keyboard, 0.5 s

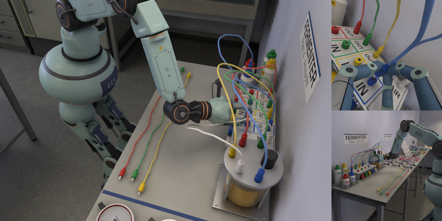R 268 614 638, 95 23 22, 24 -9 -97, 7, tips 0 -17 146, 5 6 142, -6 6 143. Base. Camera 756, -1 69 72, 100 1 0

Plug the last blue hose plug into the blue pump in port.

> d6 f5 w1 x2
